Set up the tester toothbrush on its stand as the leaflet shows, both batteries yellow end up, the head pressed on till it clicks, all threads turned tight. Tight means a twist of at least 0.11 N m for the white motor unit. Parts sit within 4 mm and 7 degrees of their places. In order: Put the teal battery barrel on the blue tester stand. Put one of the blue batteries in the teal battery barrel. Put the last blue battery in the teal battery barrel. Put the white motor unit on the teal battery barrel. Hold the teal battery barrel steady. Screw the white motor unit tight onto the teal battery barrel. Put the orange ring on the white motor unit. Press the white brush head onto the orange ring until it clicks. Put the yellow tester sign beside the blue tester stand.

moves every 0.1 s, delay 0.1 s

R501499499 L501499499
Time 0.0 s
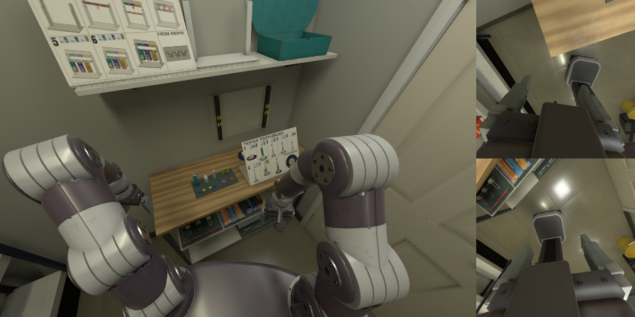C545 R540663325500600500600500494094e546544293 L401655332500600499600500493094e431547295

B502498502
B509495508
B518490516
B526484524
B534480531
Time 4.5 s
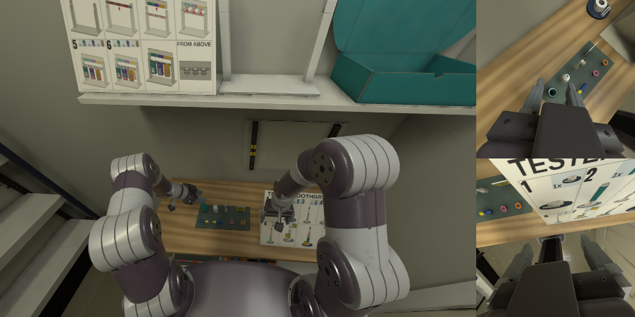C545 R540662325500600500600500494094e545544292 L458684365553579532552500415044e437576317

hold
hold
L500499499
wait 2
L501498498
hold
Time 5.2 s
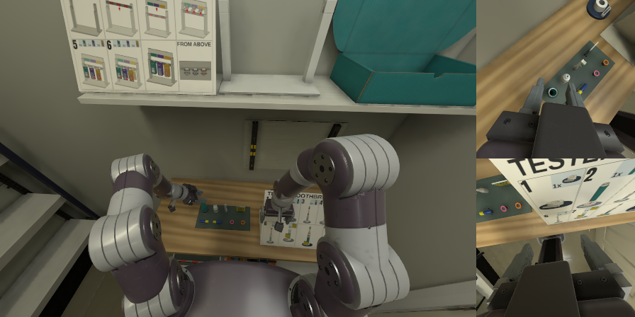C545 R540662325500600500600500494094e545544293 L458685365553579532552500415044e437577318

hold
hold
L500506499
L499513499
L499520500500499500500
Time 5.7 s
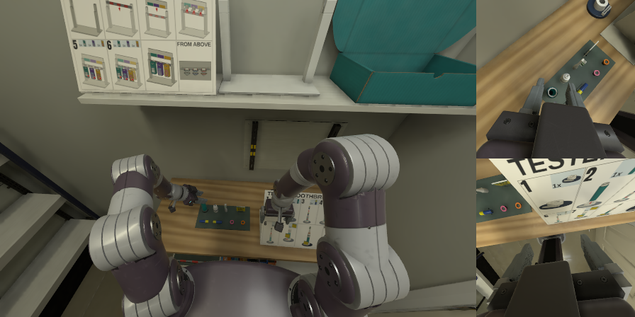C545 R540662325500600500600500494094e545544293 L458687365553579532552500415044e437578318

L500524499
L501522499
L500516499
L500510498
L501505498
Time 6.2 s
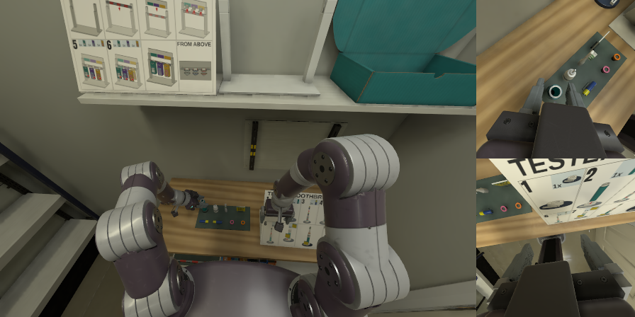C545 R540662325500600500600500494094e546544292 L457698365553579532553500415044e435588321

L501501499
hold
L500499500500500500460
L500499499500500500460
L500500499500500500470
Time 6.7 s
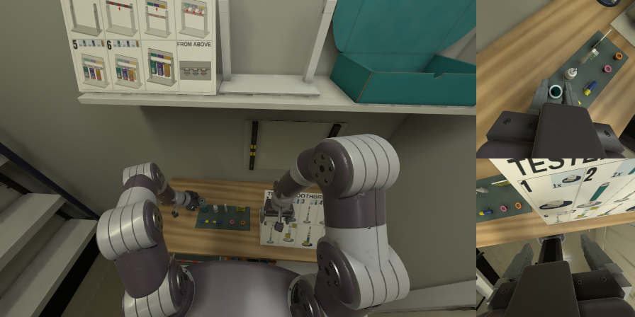C545 R540662325500600500600500494094e545544293 L457699365552579532553500415025e435589322

hold
hold
L501500499
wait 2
L501490499
L501480500500500502500
L500481504500499509500
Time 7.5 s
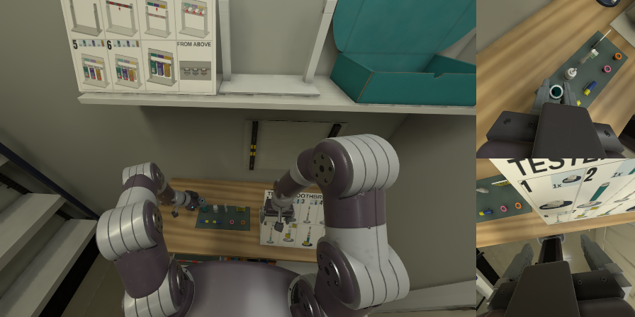C545 R540662325500600500600500494094e546544293 L457697365552579533553500415025e436588321

L501486510499497517500
L504488514499496522500
L507488516500496525500
L509489513501497521500
L509491508501499515500
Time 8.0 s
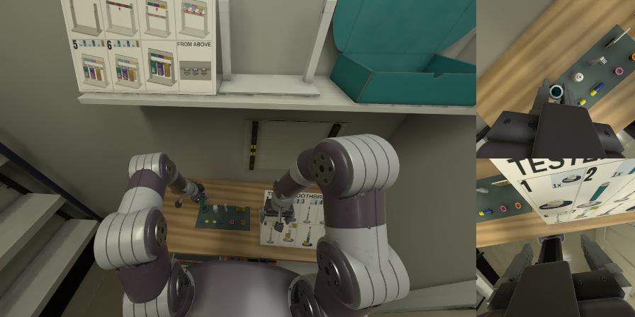C545 R540662325500600500600500494094e545544293 L458690372523591534554517418025e449576319

L507494505501500510500
L505496504501499507500
L504497503501500505500
L505497502501500503500
L509496503501501502500
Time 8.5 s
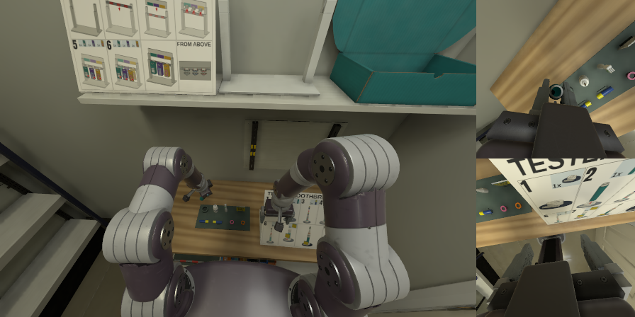C545 R540662325500600500600500494094e545544293 L462687375505593536551529419025e458572321

L516493506501502502500
L531491509502504500500
L545489512504507498500
L552489512504508497500
L554491509504508497500
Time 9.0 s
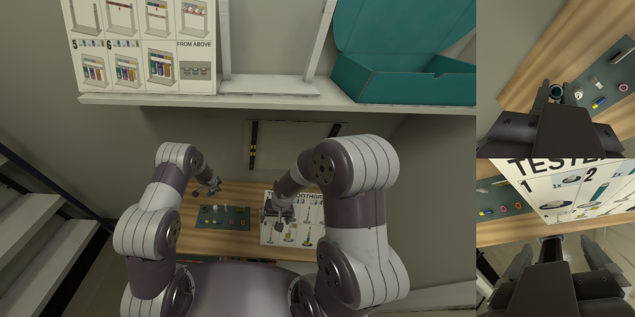C545 R540662325500600500600500494094e545544292 L475683379506592539545533417025e466570322

L554492507504508496500
L555493506503508496500
L555494505503507496500
L555496505503507496500
L555496505503507495500
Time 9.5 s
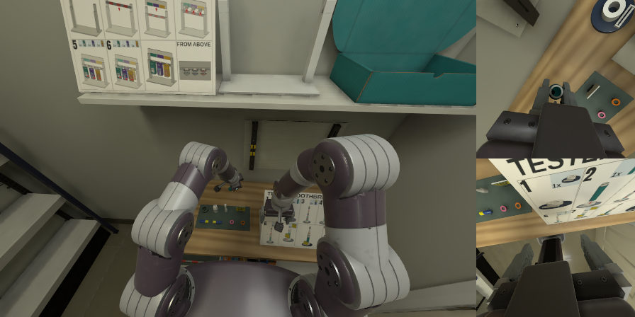C545 R540662325500600500600500494094e545544292 L505680384516589543535536413025e480571322

L555497504503506495500
L555499504503505495500
L553502504503505495500
L544503503502505495500
L534502503501504496500
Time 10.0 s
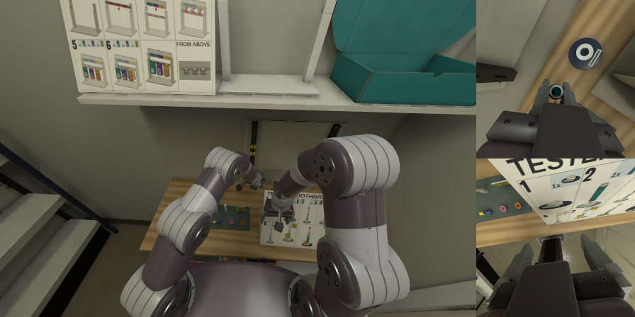C545 R540662325500600500600500494094e545544292 L534681386528585545529537412025e494577323

L521501502500502496500
L511500500499502496500
L507500500498502496500
L507500499498502495500
L511502499496503492500
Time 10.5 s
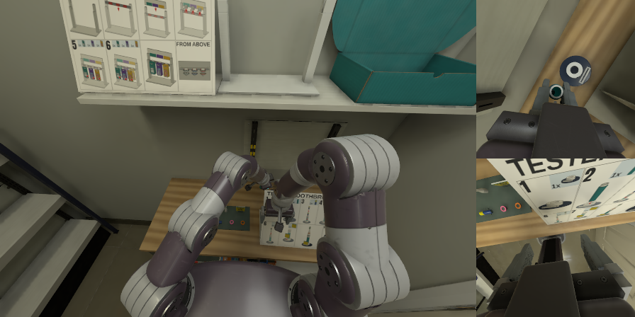C545 R540662325500600500600500494094e545544292 L546682386536583543527535410025e498582324

L516503498494505489500
L521507497490507484500
L524509496487509479500
L521509497488508480500
L515507497490507483500
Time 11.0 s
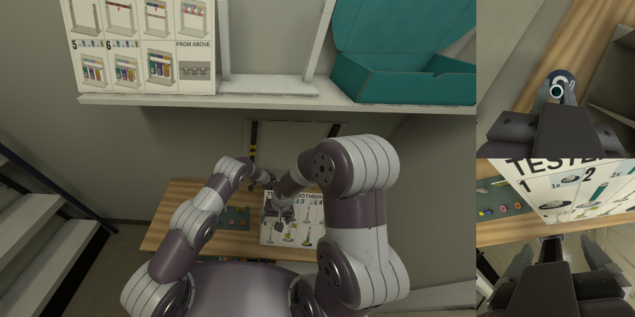C545 R540662325500600500600500494094e545544293 L556686385559577525523513404025e496592329

L507506497494504490500
L501504498498501496500
L499502498
hold
L499499499
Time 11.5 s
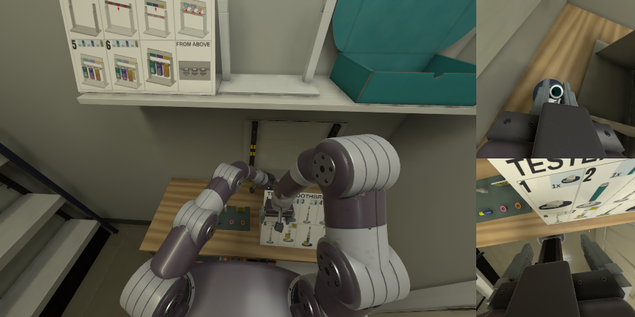C545 R540662324500600500600500494094e545543292 L561689384572568513518500402025e494602332

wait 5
L498499499
hold
hold
hold
L500500499
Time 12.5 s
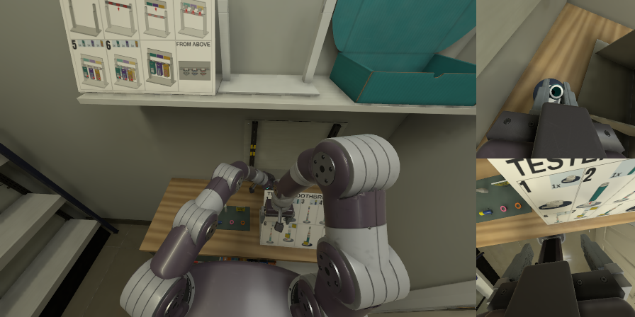C545 R540663325500600500600500494094e545544292 L560689384572568514518500402025e494602332

L499502500
L499503500
L499504500
L499504500
L499503499
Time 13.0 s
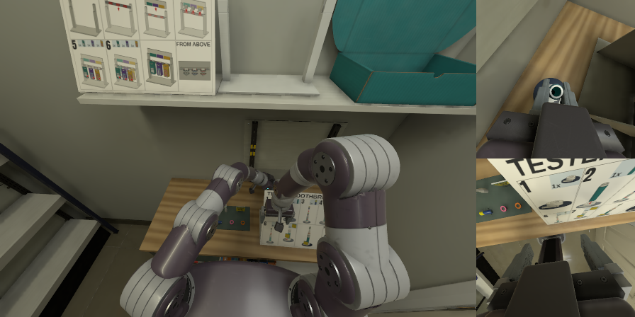C545 R540663325500600500600500494094e545544292 L560692385572568513518500402025e494604333

L499503499
L498502499
L498501499
L500501498499500502500
L502501498499500505500
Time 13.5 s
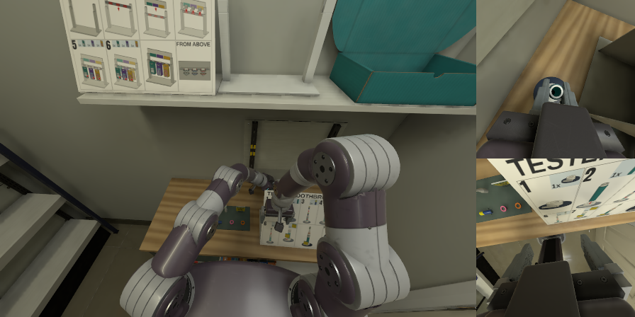C545 R540662324500600500600500494094e545544292 L560693385572569513518500402025e494606333

L503501499499500507500
L503501499499500506500
L502501499499500505500
L502502499499500505500
L503503500499499505500
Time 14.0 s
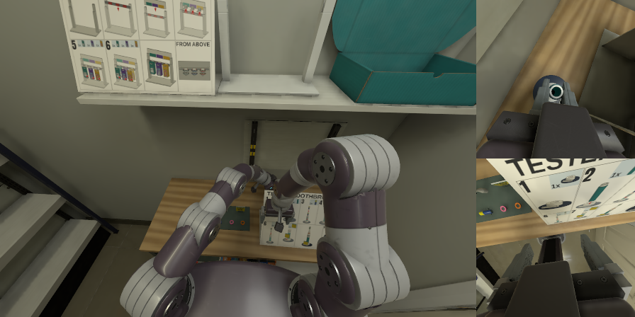C545 R540663324500600500600500494094e545544292 L562695385563576512518500402025e496607332

L501503499499499503500
L500503499500500501500
L499503499
L499503499
L499503499
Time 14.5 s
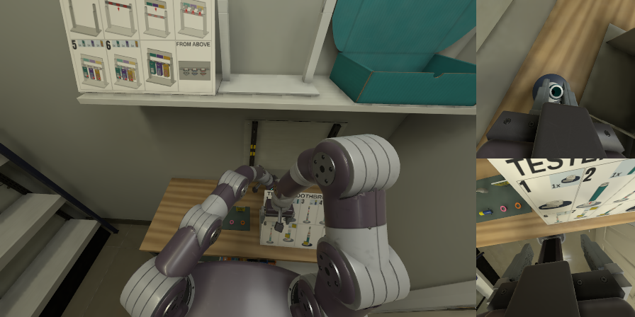C545 R540662324500600500600500494094e545544292 L563697385560579511518500402025e498610331

L499503499
L499502499
hold
hold
hold
L499501499500500500519
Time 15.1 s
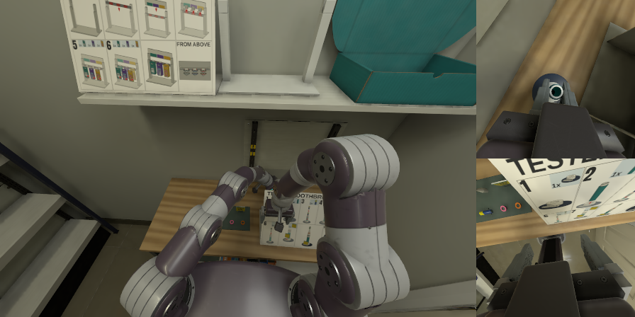C545 R540663325500600500600500494094e545544293 L563698386560579511518500402025e498612332

hold
hold
hold
L499492498
L499482498
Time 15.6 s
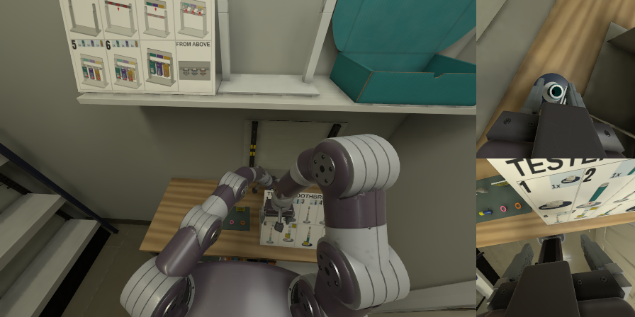C545 R540663324500600500600500494094e545544292 L563699385560579511518500402044e498612331

L496477497501501501500
L490476495502502504500
L481479492502503506500
L471485488503504507500
L462491484503505508497
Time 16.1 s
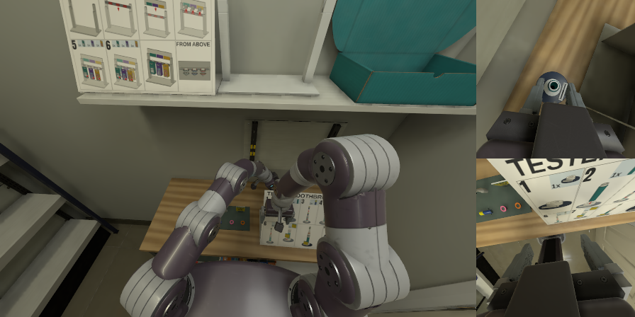C545 R540663324500600500600500494094e545544292 L558688384557581512516503401044e497598330

L455495482503505510500
L451498480503505511496
L450501479502505511500
L450503478502505511497
L450505479501505511500
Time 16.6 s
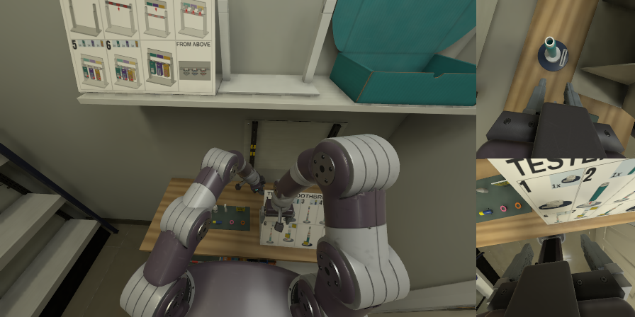C545 R540663325500600500600500494094e545544292 L535686375543589513506512401038e489580328

L450506479500504511500
L450506479500503511500
L449506478500503511495
L449507478499503510500
L450508478498502510497
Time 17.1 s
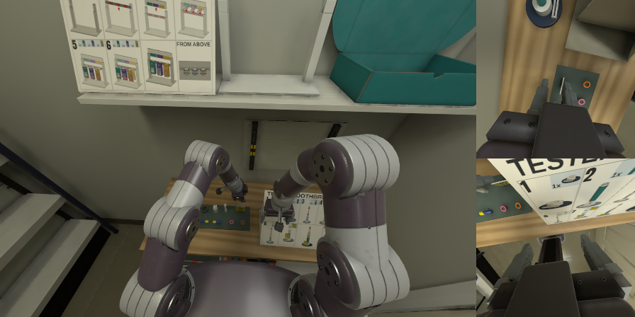C545 R540663325500600500600500494094e545544292 L507688364527596513496514401030e480572325

L450508478497501510500
L450508478496501510496
L449508477496500510500
L451508477496499509500
L453508478495498508500
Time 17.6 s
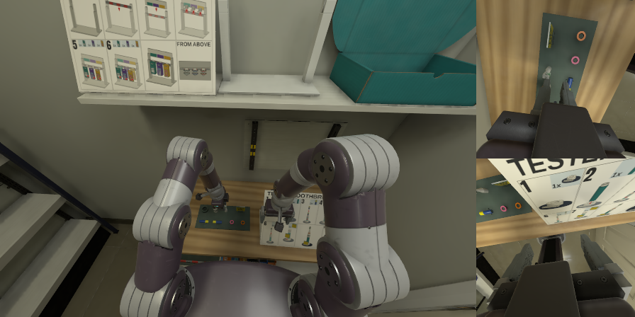C545 R540662325500600500600500494094e545544293 L480692354510599507491508401023e469569327

L460508480495498507500
L470507485496499505500
L482506490498499503500
L493505496499499502500
L498504498
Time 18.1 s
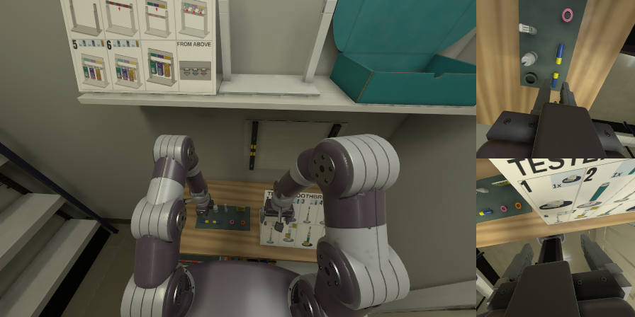C545 R540662325500600500600500494094e545544292 L462695346501600501493501400023e461570329

hold
hold
hold
L500508499
L499519498500501500500
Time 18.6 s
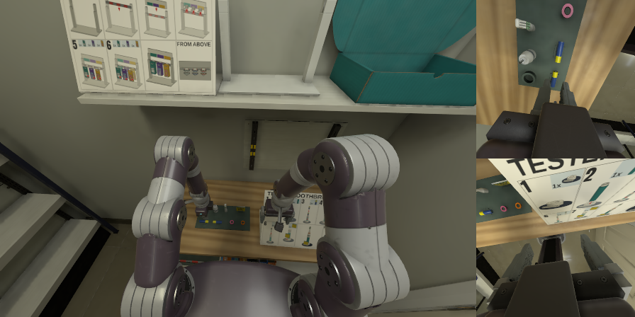C545 R540662325500600500600500494094e545544292 L462697346500600500493500400023e461571330

L499529499
L500534500
L500531499
Re500500502 L500523498e500523501
Re500500502 L500513499e500514497
